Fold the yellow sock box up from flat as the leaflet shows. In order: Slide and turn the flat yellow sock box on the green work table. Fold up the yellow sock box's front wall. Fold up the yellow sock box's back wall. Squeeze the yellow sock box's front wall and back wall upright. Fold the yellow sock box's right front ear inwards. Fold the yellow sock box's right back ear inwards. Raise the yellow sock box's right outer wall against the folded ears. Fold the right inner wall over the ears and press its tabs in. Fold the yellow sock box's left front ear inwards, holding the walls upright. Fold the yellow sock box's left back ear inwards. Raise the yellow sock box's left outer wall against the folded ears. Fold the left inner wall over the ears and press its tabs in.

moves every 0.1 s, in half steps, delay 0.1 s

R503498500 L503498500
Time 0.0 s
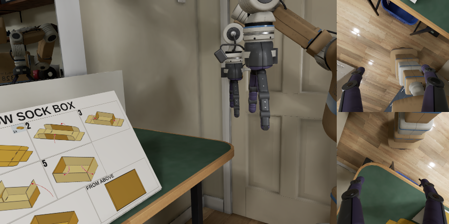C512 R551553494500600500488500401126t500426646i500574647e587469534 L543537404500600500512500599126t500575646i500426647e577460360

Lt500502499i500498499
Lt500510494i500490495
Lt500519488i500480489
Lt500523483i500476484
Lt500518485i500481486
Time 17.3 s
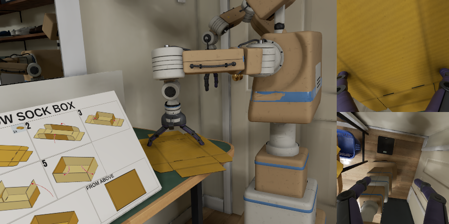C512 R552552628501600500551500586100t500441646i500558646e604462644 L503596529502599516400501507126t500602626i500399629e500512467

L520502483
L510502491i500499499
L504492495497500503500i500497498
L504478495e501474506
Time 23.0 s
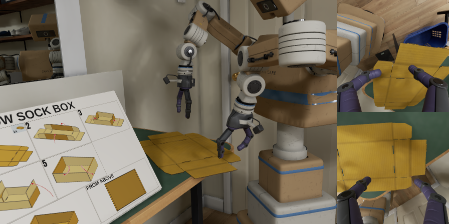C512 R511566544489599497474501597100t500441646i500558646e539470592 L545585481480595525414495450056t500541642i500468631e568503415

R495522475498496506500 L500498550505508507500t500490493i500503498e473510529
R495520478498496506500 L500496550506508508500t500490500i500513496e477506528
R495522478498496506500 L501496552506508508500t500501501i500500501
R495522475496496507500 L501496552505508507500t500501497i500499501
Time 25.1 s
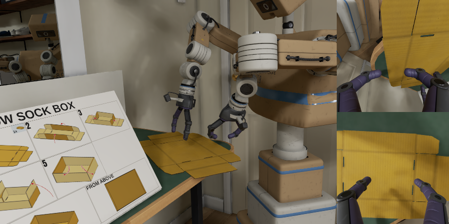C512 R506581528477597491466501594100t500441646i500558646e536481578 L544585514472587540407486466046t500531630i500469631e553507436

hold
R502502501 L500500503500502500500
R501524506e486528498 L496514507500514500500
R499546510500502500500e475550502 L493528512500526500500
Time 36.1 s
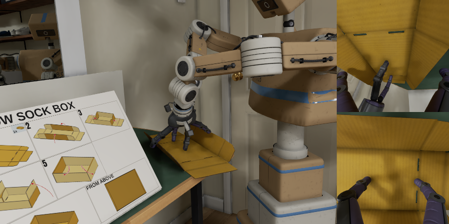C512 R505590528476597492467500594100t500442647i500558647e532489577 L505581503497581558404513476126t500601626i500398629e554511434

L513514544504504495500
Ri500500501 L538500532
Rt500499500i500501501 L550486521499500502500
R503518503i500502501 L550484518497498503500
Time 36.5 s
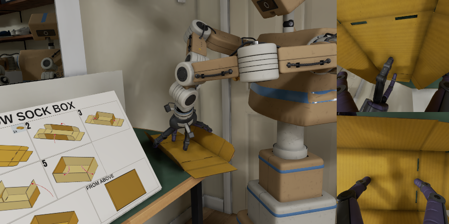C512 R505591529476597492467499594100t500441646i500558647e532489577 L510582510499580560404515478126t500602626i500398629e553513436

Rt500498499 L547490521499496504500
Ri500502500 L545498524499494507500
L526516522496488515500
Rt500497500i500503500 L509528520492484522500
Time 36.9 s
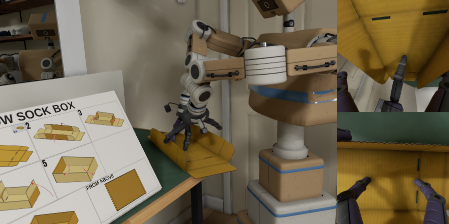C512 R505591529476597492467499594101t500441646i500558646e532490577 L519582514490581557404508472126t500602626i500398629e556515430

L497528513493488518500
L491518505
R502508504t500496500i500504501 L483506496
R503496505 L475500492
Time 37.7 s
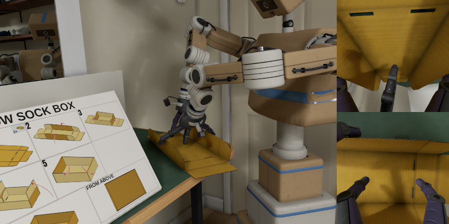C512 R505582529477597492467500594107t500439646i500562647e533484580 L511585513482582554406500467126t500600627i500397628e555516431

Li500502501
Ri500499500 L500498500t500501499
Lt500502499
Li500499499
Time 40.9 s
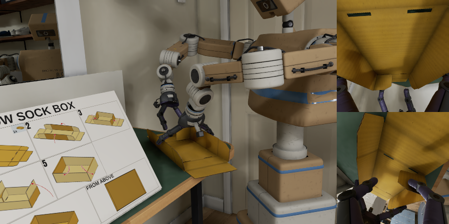C512 R497578542507586450573530562068t500458644i500542644e526499620 L511584513481582554406500467126t500602626i500396627e555516431

R406492547499506502500
R424528538499506502500 Li500501501
R450562532499506502500 Li500502501
R493556528501504498500 Li500502502
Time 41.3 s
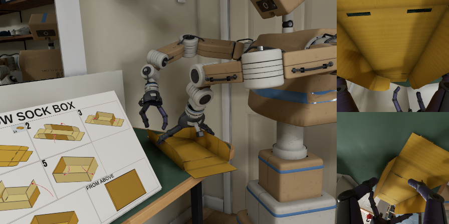C512 R481580550506586449575531559068t500458644i500542644e525500616 L510585513481582554406500467126t500601626i500395627e555516431

R529524521504502493500 Lt500501499i500502502
R550500518505500491500
R554494514505498488500 Li500503502
R556494508506498487500
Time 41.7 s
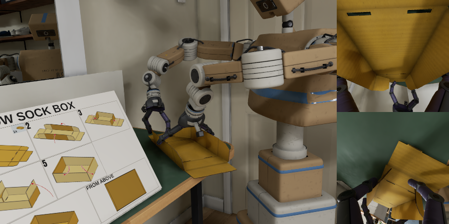C512 R488586555511586451577524559068t500457644i500542644e526504620 L511584513481582554405500467126t500601627i500397628e555516431

R554494501504502485500 Lt500501499
R545492490506514484500
R531490479507524482500
R520492473507528482500
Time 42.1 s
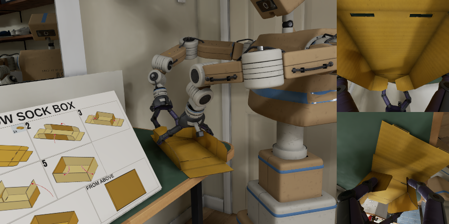C512 R496585554516587453582515555068t500457644i500542644e526503623 L511584513481582554405500467126t500601627i500399629e555516431

R513494472506526484500 Li500499499
R510498475504526485500
R509498476503524487500
R508496481502516491500t500500499
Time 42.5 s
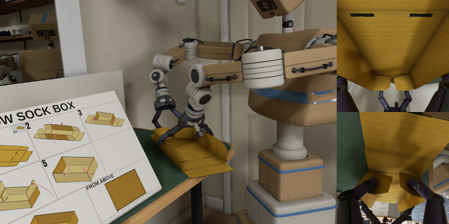C512 R498584548516587453593502536068t500458644i500542644e525505620 L510585513481582554406500467126t500601627i500399630e555516431

R507496485 Lt500502499i500498498
R505498491501502498500
hold
Li500497498
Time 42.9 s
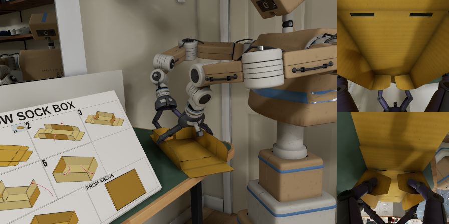C512 R499584546517587453594500533068t500458643i500542644e525505618 L511584513481582554406500467126t500602626i500399630e555516431

hold
Rt500500501 Li500498498
hold
R504496498 Lt500499500
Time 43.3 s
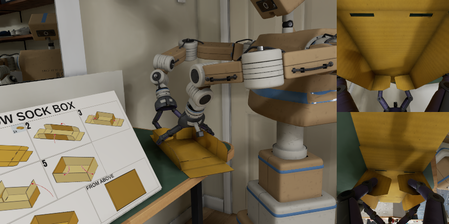C512 R499584546517587453594500533068t500458643i500542644e525505618 L511585513481582554406500467126t500603626i500397628e555516431

Li500499499
Rt500499500
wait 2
L503496500t500498502i500503503
Lt500495504i500507506
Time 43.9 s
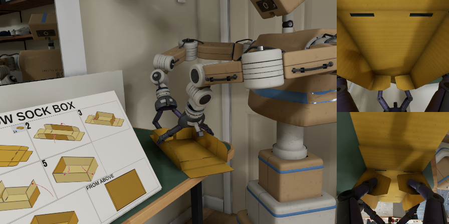C512 R499584546517587453594500533068t500457643i500542644e525505618 L510585513481582554406500467126t500601626i500397628e555516431

L503494500
hold
L502494501
Rt500500499 L502494501i500503502e500492503
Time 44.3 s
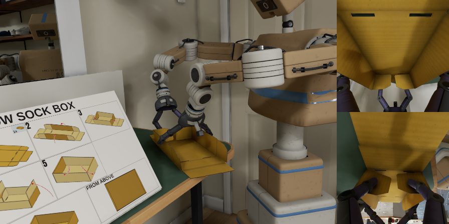C512 R499584546517587453594500533068t500457643i500542644e525505618 L511584513481582554406500467126t500597629i500402632e555516431

Ri500501499 L502494501
Rt500501500 L503494500t500498502
L503496500t500498502
L503494500t500497502
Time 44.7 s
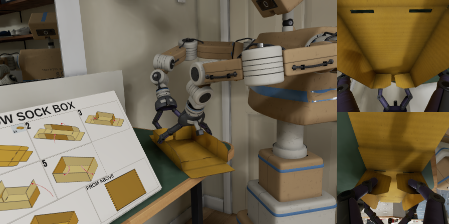C512 R499584546517587453594500533068t500458643i500542643e525505618 L510583513481582554406500467126t500596631i500404633e555514431

Ri500500501 Lt500497502i500502501
L503496500t500497502i500506503
Lt500497502i500507504
Lt500495503i500507504
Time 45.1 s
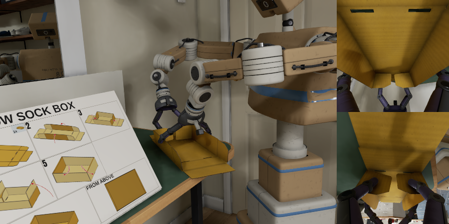C512 R499584546517587453594500533067t500459643i500542644e525504618 L510583513481582554406500467126t500595632i500407635e555514431

Lt500494505i500507504
Lt500490507i500511505
Lt500490507i500512505
R502496504501492506500t500505496i500488486 Lt500490506i500512505
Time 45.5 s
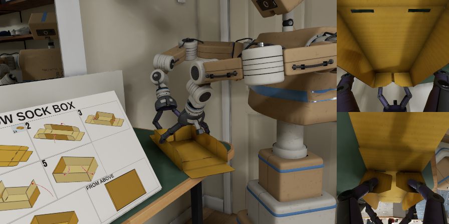C512 R499584546517587453594500533067t500459643i500542644e525504618 L510582513481582554406500467126t500586638i500415639e555514431

R498496514503482513500t500511489 Lt500492504i500512505
R494494523504474517500t500510488i500490489 Lt500492504i500512506
R493494528506470518500t500507492i500498497
R494494526506468518500i500496499 Li500513506
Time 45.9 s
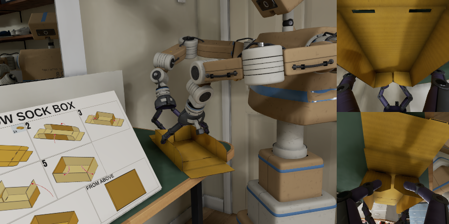C512 R498584550515589458587508548042t500470632i500529631e525501618 L510582513481582554406500467126t500584639i500417640e555514431

R495496525506468518500t500502499i500497500
R492496525506470518500t500499503i500493498 Lt500492504i500514506
R492496525507470519500t500505500i500483493
R492498525506470521500t500502498i500501500
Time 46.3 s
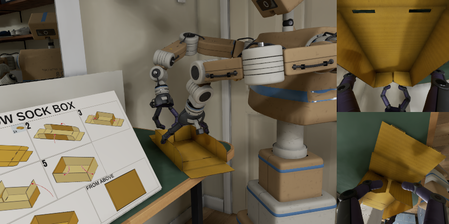C512 R496584555512592464575515565036t500471632i500524630e526498617 L510582513481582554406500467126t500584639i500418640e555514431

R494502523505470519500i500505502
R491504524506470518500t500499499
R491504524506470518500
R491506524506472518500
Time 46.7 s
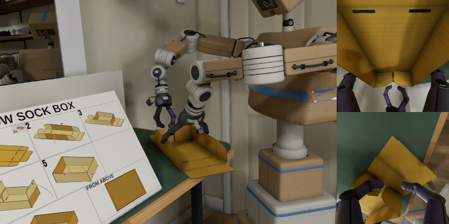C512 R493585560506595470554522581035t500474630i500525630e527495617 L510582513481582554406500467126t500584639i500418640e555514431

R492506522506470518500
R492508522506470518500 Li500515506
R492508522505470519500e502504507
R491506524505470519500e501514514
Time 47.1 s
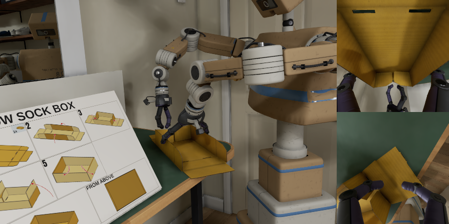C512 R491587564501597474535524591036t500473630i500526630e527493618 L510582513481582554406500467126t500584639i500418640e555514431

R491506524505470519500e501512514
R491506521506470518500e499510510
R491508521506470518500e500514513
R494506516506476515500e499514510
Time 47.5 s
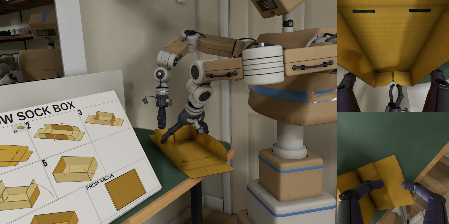C512 R488589569493597477511524597036t500473630i500526630e528495622 L511582513481582554406500467126t500584639i500418640e555514431

R499502510
Lt500493503i500516506
hold
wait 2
R507516498503504503500
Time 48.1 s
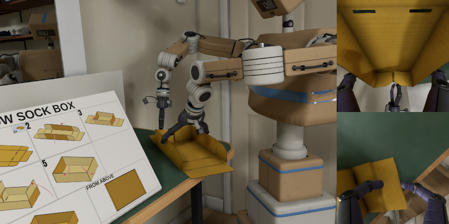C512 R488589571490597478502522597036t500473630i500526630e528497624 L511582513481582554405500467126t500584639i500419640e555514431

R514532496506506502500
R515526489
R513508482502502501500
R507488485
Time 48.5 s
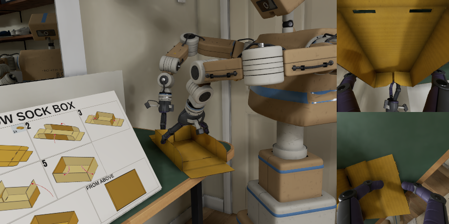C512 R489594569488597481505519598037t500473630i500527630e527499621 L511582513481582554405500467126t500584639i500419640e555514431

R507474488500498500500
R511456483502488501500i500497500
R518444476502476504500i500495499
R523442460503468505500i500493498
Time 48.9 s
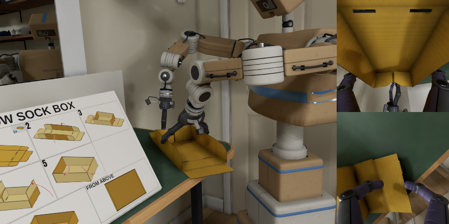C512 R491587567488598482496518598042t500473630i500532632e528494621 L511582513482582554405500468126t500584639i500419640e555514431

R527450452503466505500i500491498
R521470463502478504500i500490497
Ri500489498
Ri500492499
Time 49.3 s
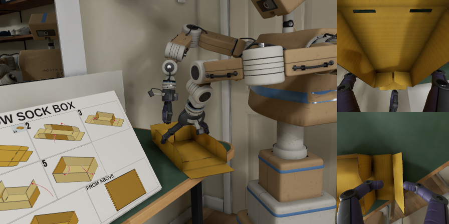C512 R494580561487598482480515597035t500473630i500525629e528489617 L511582513482582554405500468126t500584639i500419640e555514431

hold
R504500498i500498501
R502500504498496499500i500500502
R497500531497482500500i500501503
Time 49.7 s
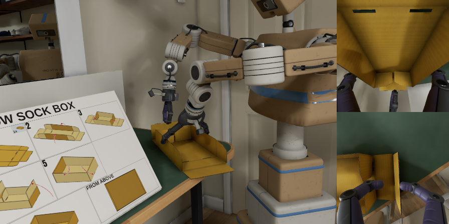C512 R494580561488598482480516597031t500473630i500521628e528489617 L511582513482582554405500468126t500584639i500419640e555514431

R491508555495472503500i500502503
R488536558490480502500i500503502
R492562540488490498500i500503500
R500560513i500503500e490556512
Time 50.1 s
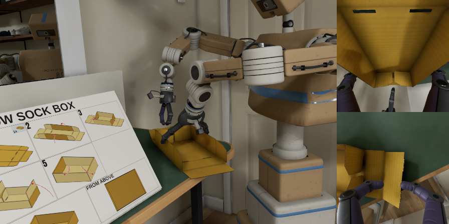C512 R492586570490596475467520592034t500473630i500524631e530492625 L511582513481582554405500467126t500585639i500419640e555514431

R507538482497500500500
R516512459
R519490449
R517472454498500499500
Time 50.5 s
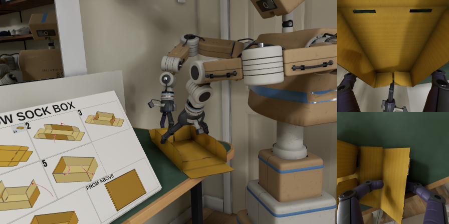C512 R493593566491596473466522591036t500473630i500526631e528500626 L510582513481582554405500467126t500585639i500419640e555514431

R515456460494500498500
R516436459490498497500 Lt500493504i500516507
R520424451484496494500i500499499
R523426438480496493500
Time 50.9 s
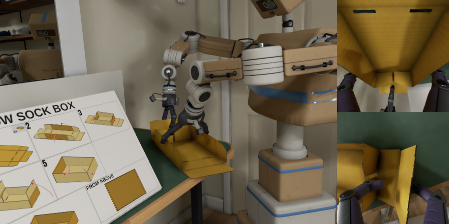C512 R496583557493595468466527590037t500473630i500527631e528496623 L510582513481582554405500467126t500585639i500419641e555514431

R528442429480496493500
R530460421481496495500
R531478419485498496500
R526498428490498497500
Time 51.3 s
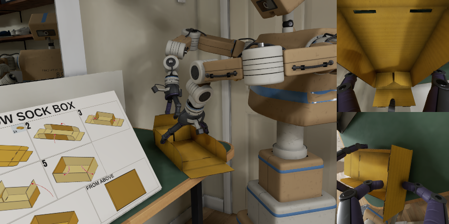C512 R502572539498589455465542584037t500473630i500526630e527494619 L511582513482582554405500467126t500585639i500419641e555514431

R520514444
R514522465i500498500
R506516487497500500500
R494482529485498496500
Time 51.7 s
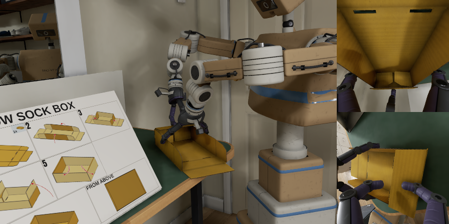C512 R505575531499588453465543583036t500473630i500525630e526496614 L511582513482582554405500467126t500585639i500419641e555514431

R482456566474496491500i500500501e522506596
R473456595465494492500i500501502e535516620
R469474609461492494500i500502502
R468498614461492496500i500501500
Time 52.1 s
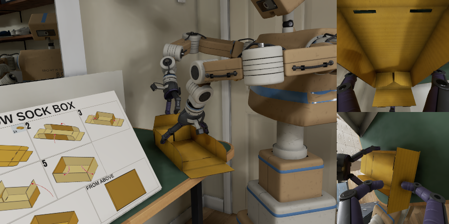C512 R501568545504578438465559573035t500473630i500525631e530497629 L511582513481582554405500467126t500586639i500419641e555514431

R468512614466492500500
R470530608479496501500
R474544590
R485560550
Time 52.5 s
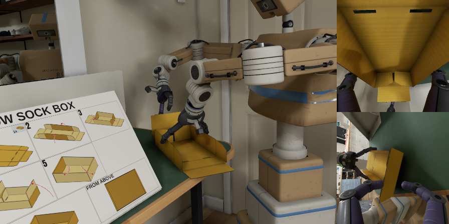C512 R494572567507564424462572558036t500473630i500526631e538506647 L511582513482582554405500467126t500586639i500419641e555514431

R499564507
R513548466
R520520441
R524492434
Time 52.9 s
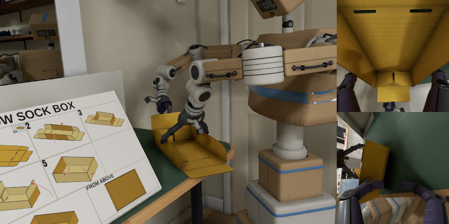C512 R494583567508565424462573558036t500473630i500526630e537512646 L511582513482582554405500467126t500586639i500419641e555514431

R524476434
R525472430
R527480426
R526494428
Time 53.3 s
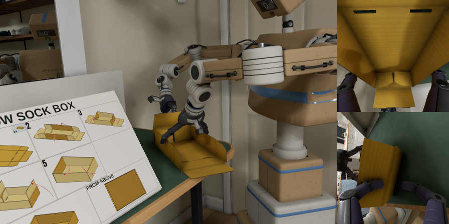C512 R499579551507565424463572558036t500473630i500526630e534512641 L511582513482582554405500467126t500586639i500419641e555514431

R523504435
R515504460
hold
R504500498
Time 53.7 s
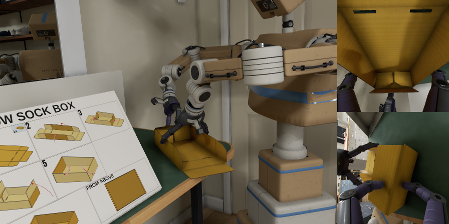C512 R502580542507565424463572558035t500474629i500526630e531514637 L511582513482582554405500467126t500586639i500419641e555514431

Rt500499501
Lt500494503i500511504
R501498498504500501500 Lt500498501i500503502
R503500497507502501500 Lt500501499i500499499
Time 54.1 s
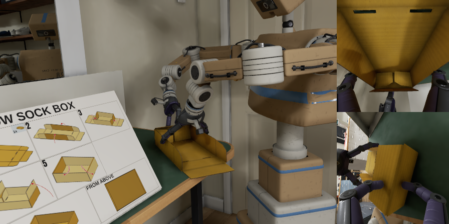C512 R502580542507565424463572558036t500473630i500526630e531514637 L510582513481582554405500467126t500586638i500419641e555514431

R504500495510502501500t500500501e488484483 Lt500503498i500497498
R504500495513502500500
R502500494516504500500
R502504491520504501500
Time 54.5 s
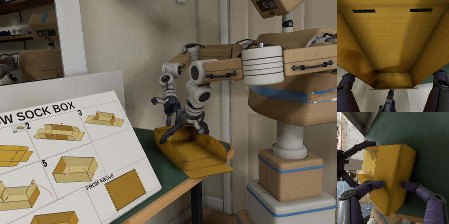C512 R502581542506571430464567565036t500473630i500526630e530510634 L510583513481582554406500467126t500589636i500415639e555514431

R502506491529506503500
R503510490535506505500 Li500501501
R504514493538506508500
R502518494538506511500
